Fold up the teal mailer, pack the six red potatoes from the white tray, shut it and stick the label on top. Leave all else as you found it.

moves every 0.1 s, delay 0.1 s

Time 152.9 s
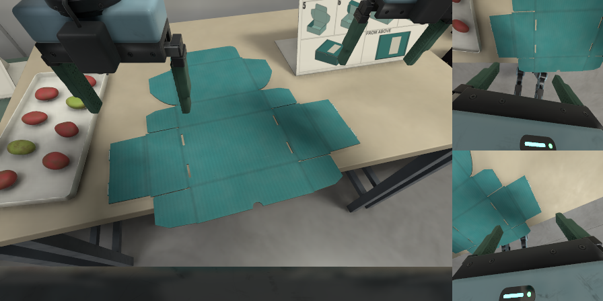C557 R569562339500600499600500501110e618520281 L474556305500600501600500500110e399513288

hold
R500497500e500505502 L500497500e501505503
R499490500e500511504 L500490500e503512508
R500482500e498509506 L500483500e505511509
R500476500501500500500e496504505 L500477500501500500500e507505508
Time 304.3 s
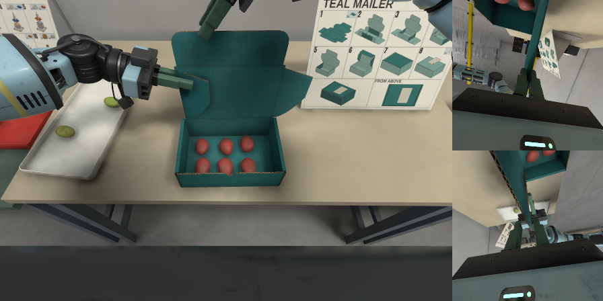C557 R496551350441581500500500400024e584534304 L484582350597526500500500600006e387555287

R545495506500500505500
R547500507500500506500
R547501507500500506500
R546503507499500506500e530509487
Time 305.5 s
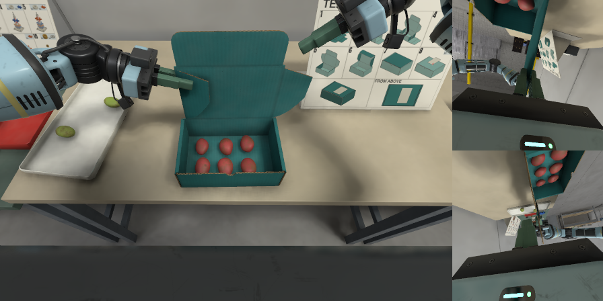C557 R542570357421561500500500400000e616556288 L484582350597526500500500600006e387555287

R508539498500500504500e506519491
R502531497500500502500e504513493
R500515498
hold
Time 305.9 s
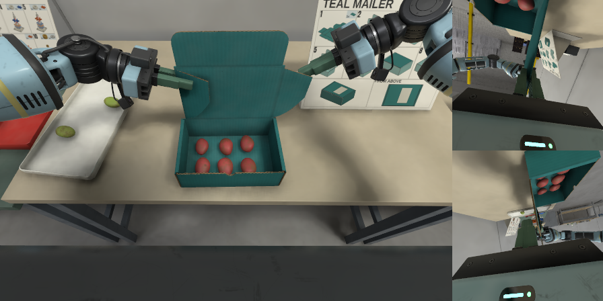C557 R544582356418557500500500400000e618562285 L484582350597526500500500600006e387555287

hold
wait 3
R500499501
hold
hold
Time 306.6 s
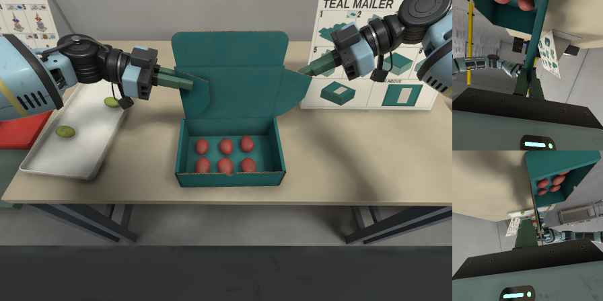C557 R544582356418558500500500400000e618562286 L484582350597526500500500600006e387555287

hold
R502501490500499500500
R502502480500498500500
R497501476
R490500477
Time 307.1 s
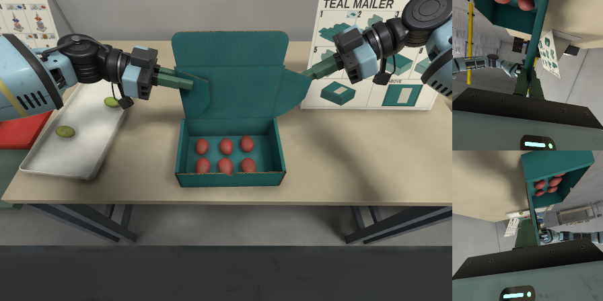C557 R545582351418558499501500400000e622562281 L484582349597526500501500600006e387555287

R482500480
R476500484
R473500489
R473500492500500501500 L502500499502499500500
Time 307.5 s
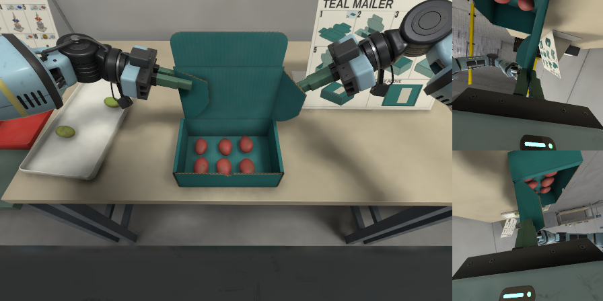C557 R538582343419558499501500400000e623563280 L484582350597526499501500600006e387555287

R481503488e500500500 L502501492508499500500
R491505483 L502502484515499500500
R496507481 L503504481518500500500
R497509482 L503505481518500500500
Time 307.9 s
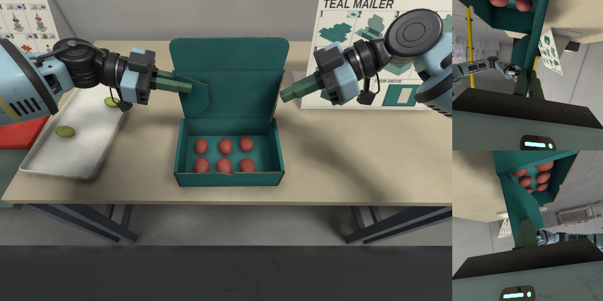C557 R532584337418558499501500400000e625564278 L484583345597526504500485599006e382557283

R498510484 L502507482518500500500
R499511484 L502508483517500500500
R499512485 L502510483517500500500
R499514486 L502511483517500500500
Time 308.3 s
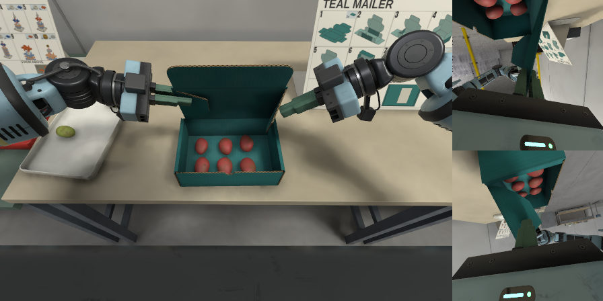C557 R532588330418558499501500400000e628565274 L484585338596524511500459591006e377561276

R499514487 L502512484517500500500e493510488
R499515488 L502513485516500500500
R499516489 L502515486516500500500
R499517490 L502516487517500500500
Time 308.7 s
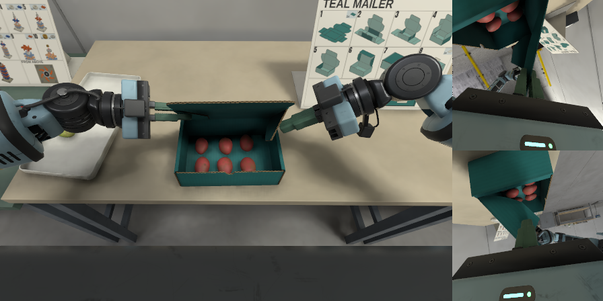C557 R532593324418558499501500400000e631567270 L484589331596521517500436577006e374565270

R499517491 L502517488516500500500
R499518492 L502517489516500501500
R499518493 L502518490516500501500
R502516494500499500500 L502517491515500500500
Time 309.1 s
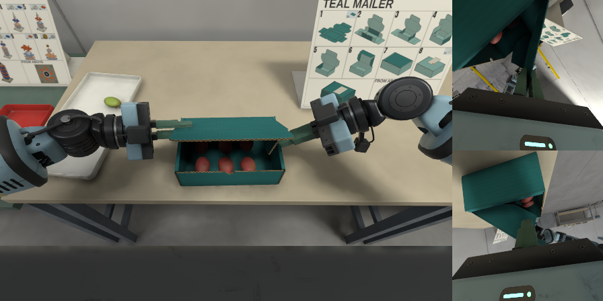C557 R532601320418558499501500400000e632570267 L484595326596516522500418558006e373574263

R516501496 L501512495509500500500
R529484497502498499500
R523474494507496495500e514478489 L501503500
R509472490511493492500
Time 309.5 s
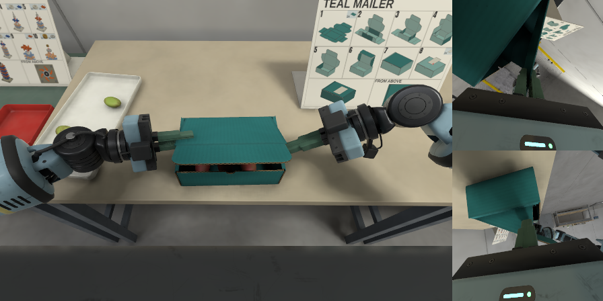C557 R540599318419559499503503400000e636565262 L484598324596513524500412547006e373578261

R500471489512491490500
R498471489512491490500
R496472489513491490500
R494475490513491490500
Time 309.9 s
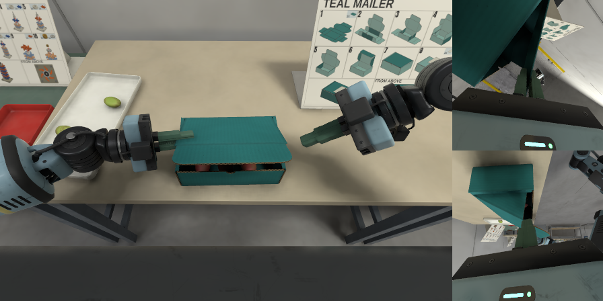C557 R540586313429570502518520404000e637558263 L484598324596513524500412547006e374578261

R489480492512491491500
R484486494512490491500
R479492496512489491500
R475496498512488491500
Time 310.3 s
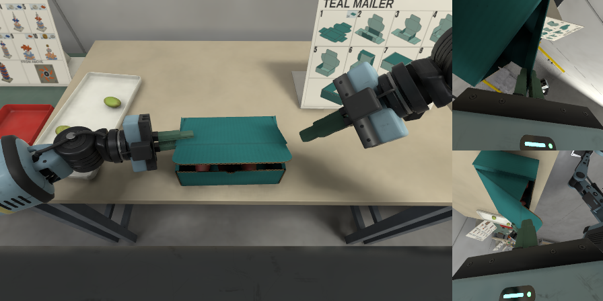C557 R534578309439579507535535413000e632555272 L484598324596513524500412547006e374578261

R472499499511488491500
R471500500511489492500e472493531
R471500500512489492500
R471500500512488491500
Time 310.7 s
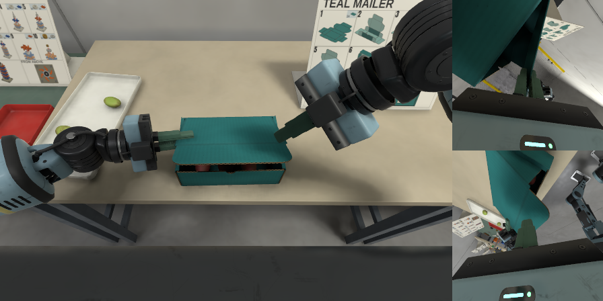C557 R522578309448585511554543428000e621553285 L484598324596513524500412547006e374578261

R471501500511488491500
R471500500511489492500
R471500500512489492500
R471500500512488491500
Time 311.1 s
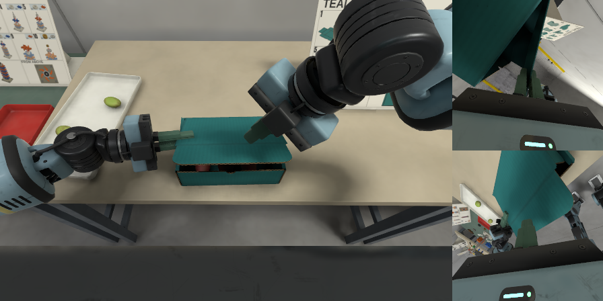C557 R510578309458589518572545447000e605549297 L484598324596513524500412547006e374578261

R471499500512488491500
R471499501511489492500e463484515
R471500501511489492500
R473500500511489492500
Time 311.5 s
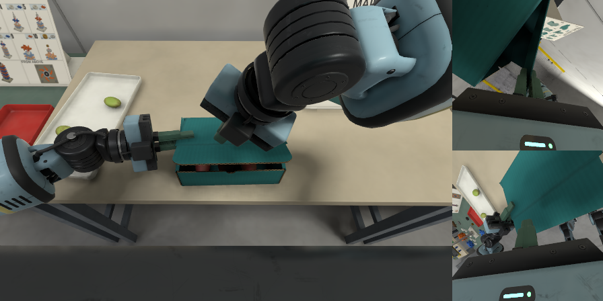C557 R497578309466590527585542468000e589544304 L484599324596513524500412547006e374578261

R484500500507493495500
hold
R500500500
R500500500500500500500
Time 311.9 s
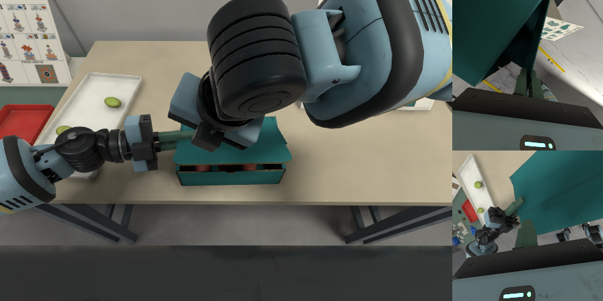C557 R491578309469589532590539479000e583542305 L484599324596513524500412547006e374578261

R500502499
R501511496500499500500
R501521493
R501526491
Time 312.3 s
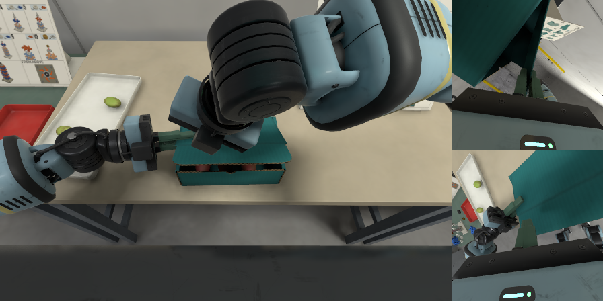C557 R491581308468589532590539480000e583545305 L484599324596513524500412547006e374578261

R500527491
R500527496e501514499
R500528502e502514499
R500528511e504515498
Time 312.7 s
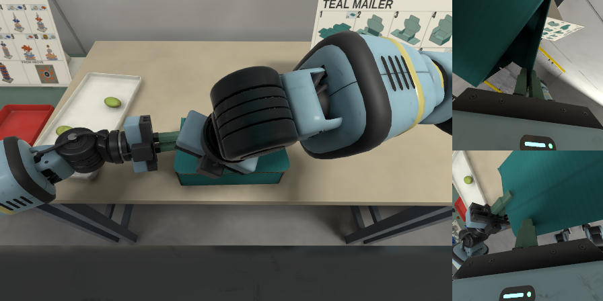C557 R491592305468589532590539480000e584551305 L484599324596514524501411547006e374578261

R500525518e504512498
R500519525
R500515528 L502500495
R500511519501500500500 L502504493502502499500
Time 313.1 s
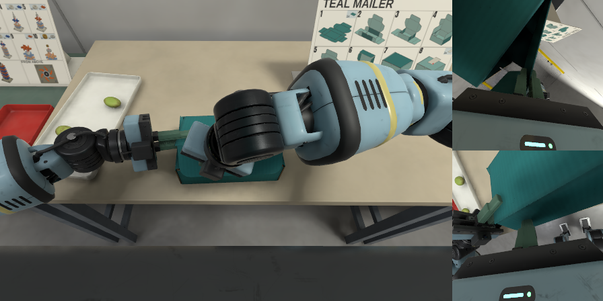C557 R491601312468590531590539480000e585555304 L484599325596514526500412547006e374578261

R501510506 L502508492506503500500
R501509499 L502510491507503500500
R501508498 L501511492507502500500e505517489
R501507498 L501512493508502500500e506519487
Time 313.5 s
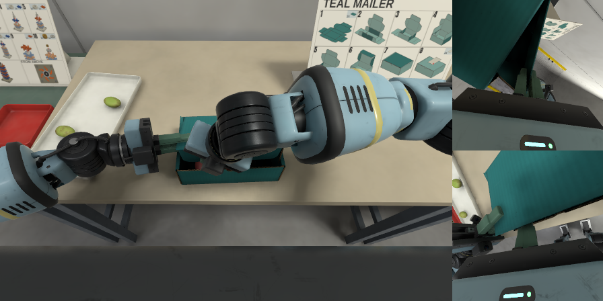C557 R491606313468590531590539481000e585558303 L484601323596511526500407537006e375584257

R501502497 L501512493507502500500e506517489
R504484495 L501509495504501500500
R507465495
R511462507
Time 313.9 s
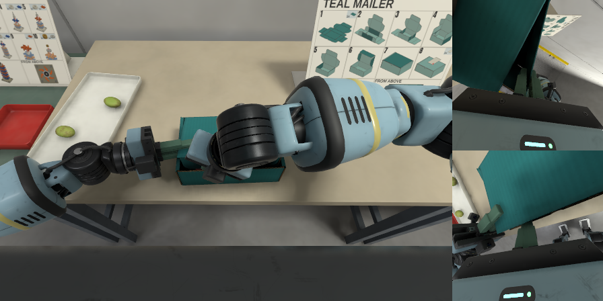C557 R492604310468590530590539481000e586555303 L484604322596508528500404528006e377588254

R514474519e515481498 L500504497
R514497529e515494496
R511514532e511506495
R506514521e506507497
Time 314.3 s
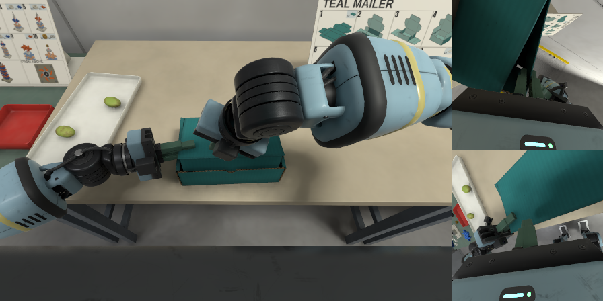C557 R498597319468589531590539480000e592553302 L484604322596508527501404528006e377588254

R502505508
hold
hold
hold
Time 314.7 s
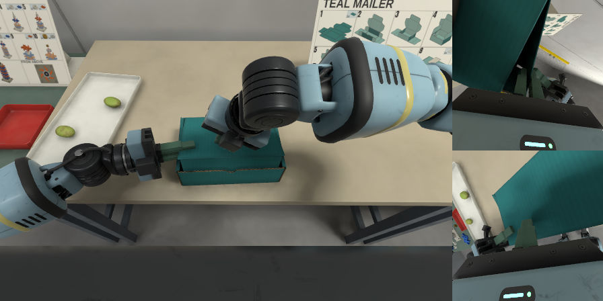C557 R499599323468589531590539481000e593553302 L485604322596508527501404527006e377588254

hold
L500500500500500500500
hold
hold
hold
L500500500500500500515
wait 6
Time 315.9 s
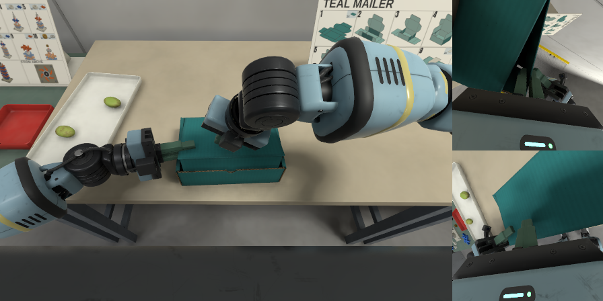C557 R499599323468589531590539481000e593553302 L484604322596508527501404527020e377588254

hold
hold
hold
L492500500498500500500
L473498502496499499500e492500482
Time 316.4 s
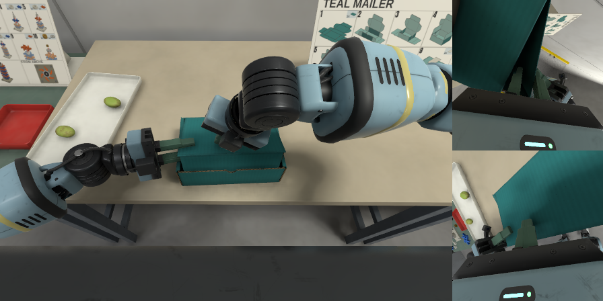C557 R499599322468589531590539481000e593553302 L483604322596509527501404528022e376588253

L459497503495498498500e490502472
L461496503492497498500e490499476
R500503499 L469494505488496498500e489491486
R500508498 L477493505484496497500
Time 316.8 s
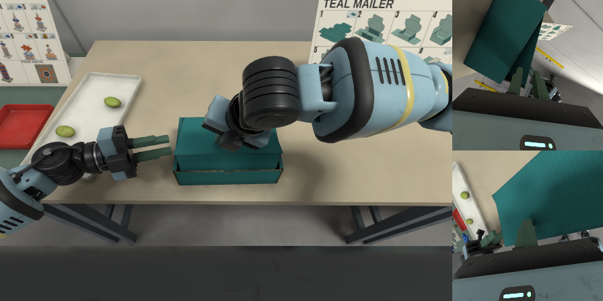C557 R499599323468589532590539481000e593553302 L467602323595510530497408540021e371587244

R501513497500499500500 L481494505483496497500
R501515497 L482494505483495497500
R501515498 L481494505482495497500
R501514498 L482494504482496497500
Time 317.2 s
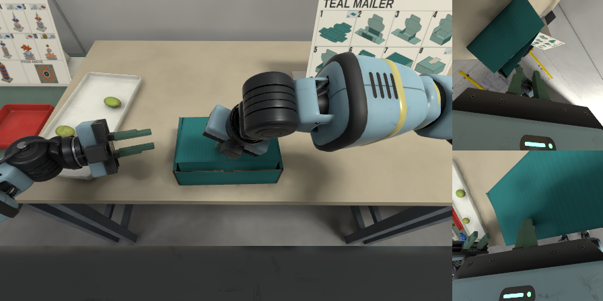C557 R499605321467589531590539482000e594557301 L459600325593513533489423562021e367579243

R501514499 L482494504483496497500
R501515499 L481494505483496497500
R500512499 L481494505483496498500
R500507499 L482494504482495498500
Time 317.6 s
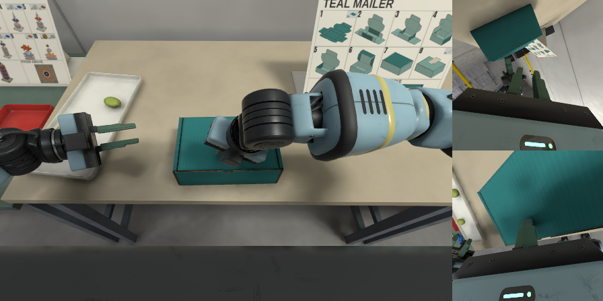C557 R499611321468589531590539481000e594560300 L451597327592519535482442580021e363571242

L485495503485496498500
L492497502492498498500
hold
L500500500
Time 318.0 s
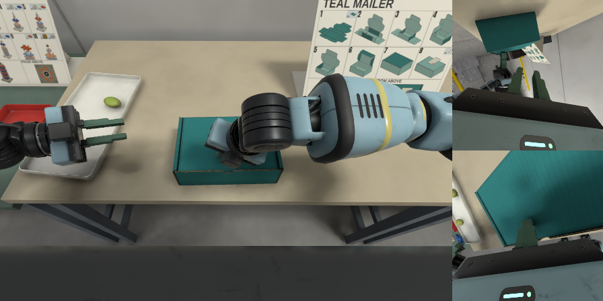C557 R499611321468589532590539481000e594561300 L446595328591521535477455586021e362567241

hold
R500493499 L497499500498500500500
R499473498499499500500e500481504 L489496502491498499500
R497460498499496500500 L481494504485497498500
R494467500497491500500 L478494505482496498500
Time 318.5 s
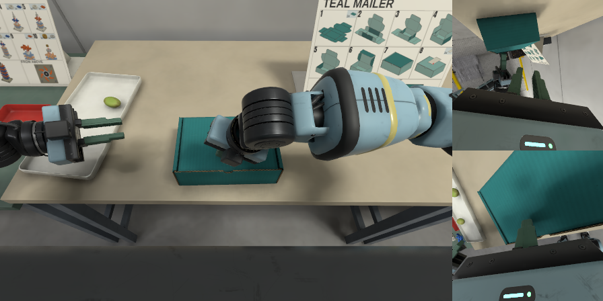C557 R499603320467589531590539482000e594554301 L443594328591523535475463589021e360564241

R491480502494486501500 L479494505482496497500
R490486504493484501500 L479494505483496497500
R489489504492483501500 L479496504483495496504
R489489504492483501500 L479497504483494495500
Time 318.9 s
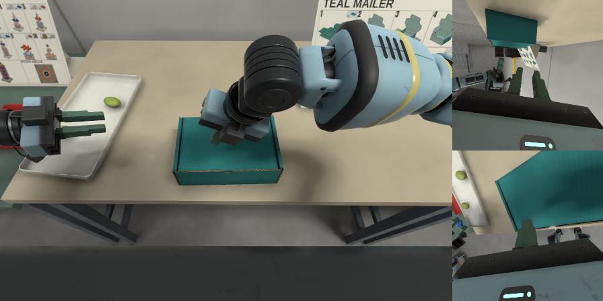C557 R495594321462591515592539498000e591551302 L434592331590528534468489594021e359560240

R489490504493483501500 L480497505484494494500
R490490504493482501500 L480498506486493494500
R491491504494485501500 L480500506486492493500
R495495502497492501500 L479501506486491493500
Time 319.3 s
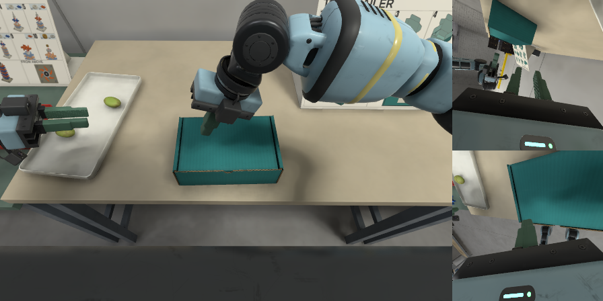C557 R490590322459591494589542518000e585551304 L425591333589528536459515590025e359558239

R499499500499498500500 L480501506486491493500
L480501506486490492500
L480501506487490492500
L479501506487491492500
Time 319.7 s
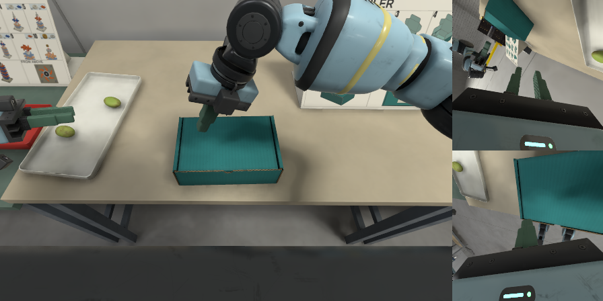C557 R490589323459591490588542521000e584551304 L416591335587526543450538578025e358556238

L479501506486491492500
L480501506486491493500
L480502506487491493500
L480502506487490492500
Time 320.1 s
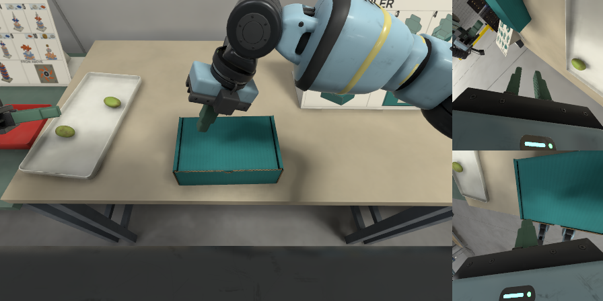C557 R490589323459591491588542521000e585551304 L407592338583526549446559560025e358555237

L480502506486490492500
L479502506486491492500
L479501506486491493500
L479501506486491493500
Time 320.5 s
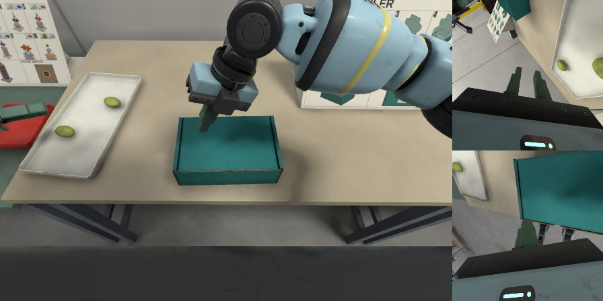C557 R490589323459591491588542521000e585551304 L397593341579527555448576538025e358554237

L479501506487490492500
L480502505487490492500
L479503505486491493500
L479502505486491493500
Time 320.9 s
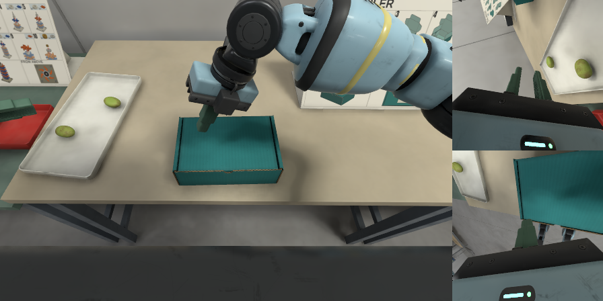C557 R490589323459591491588542521000e585551304 L388593343574530560454588514025e358554237

L480502506486491492500
L480502506486490492500
L479503506487490493500
L479502505487491493500e501497504
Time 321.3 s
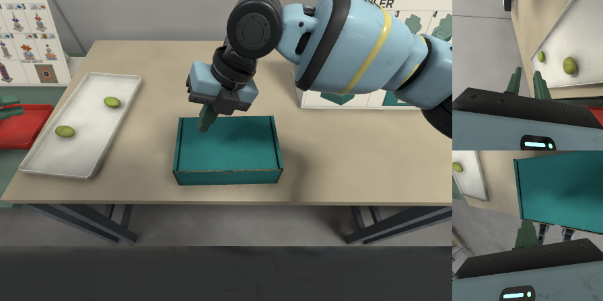C557 R490589323459591491588542520000e585551304 L379594345569534564465593489025e358554238

L483502504488493493500
L491500503494496496500
hold
hold
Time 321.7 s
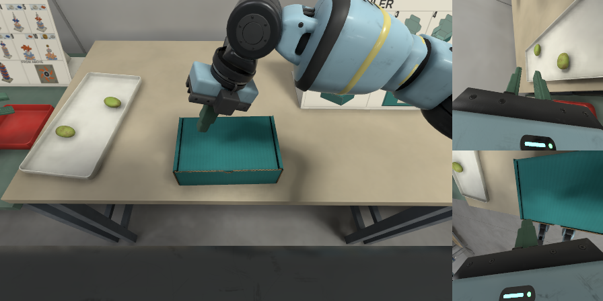C557 R490589323459591491588542520000e585551304 L374595347567537565474593474025e358554240

hold
B501500496
B505499488
B509498478
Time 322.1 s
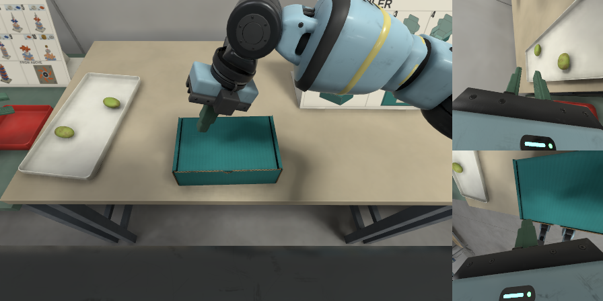C557 R490589323459591491588542521000e585551305 L374595347566537565473593474025e358554240

B513497469
B516497460
B519496451
B522495444
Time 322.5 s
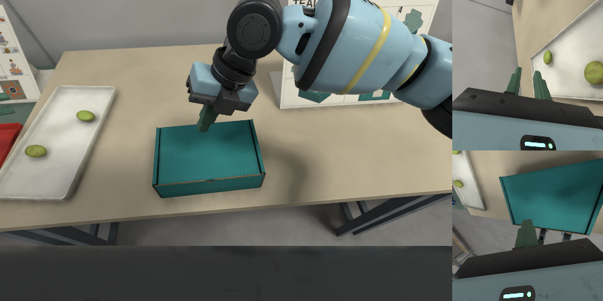C557 R490589323459591491588542520000e585551305 L374595347567537565473593474025e358554240

B525494437
B527494432
B529493427
B530492423
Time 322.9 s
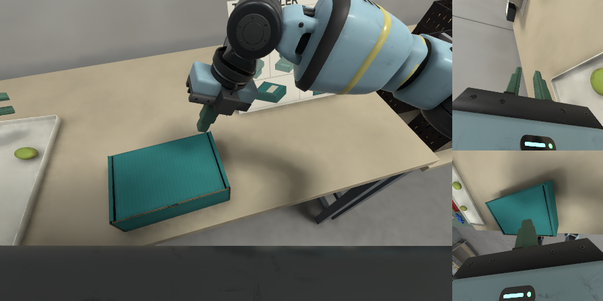C557 R490589323459591491588542520000e585551304 L374595347567537565473593474025e358554240

B531492421
L501500500 B531492420
B531492420
B530492422
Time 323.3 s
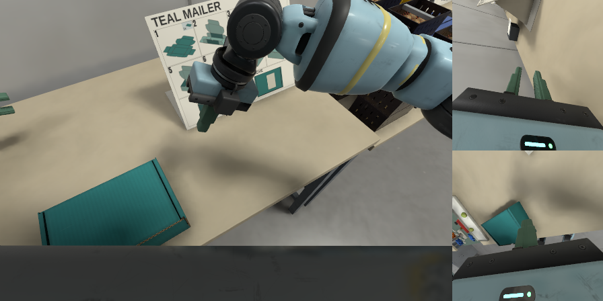C557 R490589323459591491588542520000e585551304 L374595347567537565473593474025e358554240

B529493425
B528493428
B526494433
B524495439
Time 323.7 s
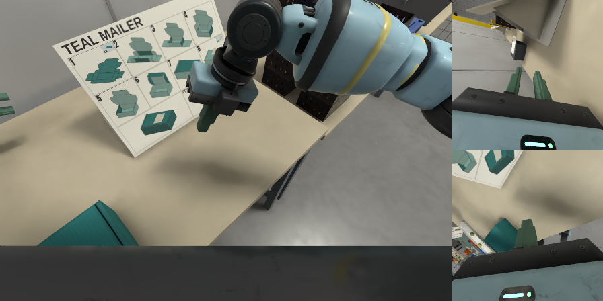C557 R490589323459591491588542520000e585551304 L374595347567537565473593474025e358554240

B521495446
L499500499500499500500 B518496454
L500499499 B515497463
B511498472
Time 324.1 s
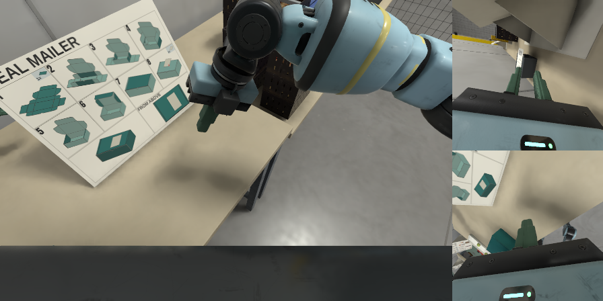C557 R490589323459591490588542520000e584551304 L373595347566538565473593474025e358554239

B507499481
B504499491
hold
hold
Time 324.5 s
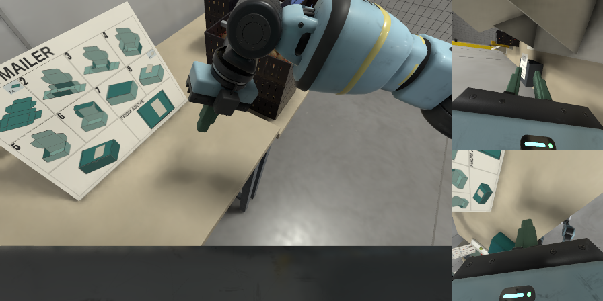C557 R490589323459591491588542520000e585551304 L373595347566537565473593474025e358554239

hold
hold
hold
L509509513502500498500
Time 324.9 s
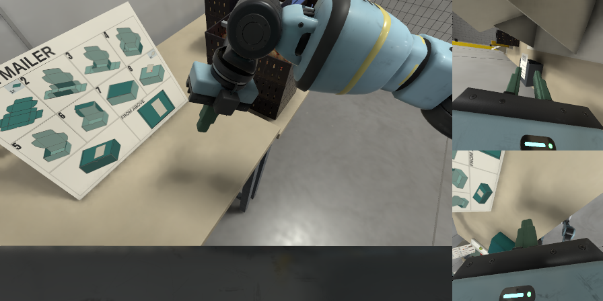C557 R490589323459591491588542520000e585551304 L374595347566537565473593474025e358554239

L517518525504500496500
L521523530505500495500
L520521529505499495500
L520519527504499496500
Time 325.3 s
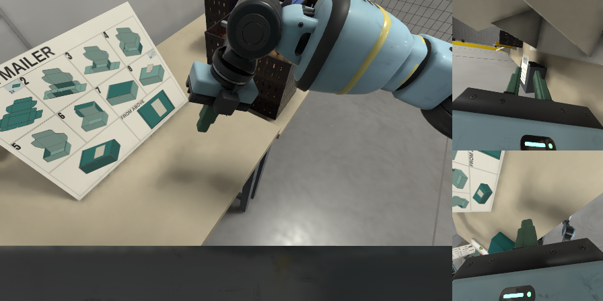C557 R490589323459591491588542520000e585551304 L382603359568528567480596480025e363565250

L520517525504499496500
L520514523504499496500
L519513521503499497500
L519510520503499498500
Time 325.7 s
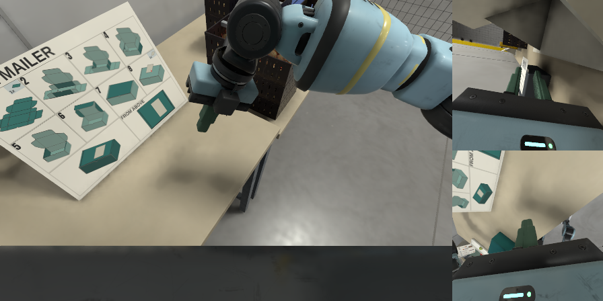C557 R490589323459591491588542521000e585551304 L390610369569521569486598485025e371574260

L519509518503499498500
L512505511
hold
L499500500
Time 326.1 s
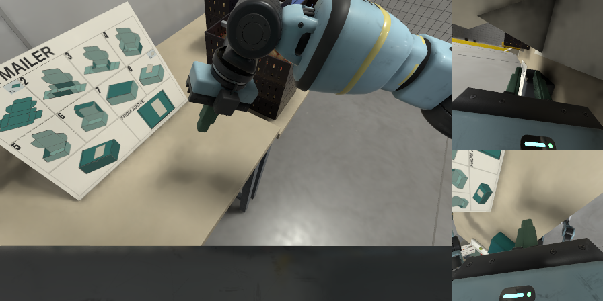C557 R490589323459591491588542521000e585551304 L395612374569518570487598488025e375577264

hold
hold
L507501507502500497500
L513502513505500495500
